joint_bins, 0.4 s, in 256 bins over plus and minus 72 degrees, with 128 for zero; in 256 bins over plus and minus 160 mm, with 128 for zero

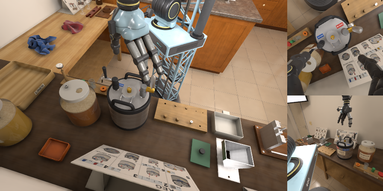R joints -12 15 37 105 -10 63 -53, 489 391 422, 0 0 -100, -26 97 0, 122, tips 0 -75 176, 30 125 157, 0 70 178, -30 124 157. Torso joints 559. Base. Camera 665 782 763, -34 -51 -79, -88 47 7

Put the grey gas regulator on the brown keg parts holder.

127 127 134 131 128 126 109 166 128 130 129 128 127 129 128 119 128 128 127 129 128 128 128 128
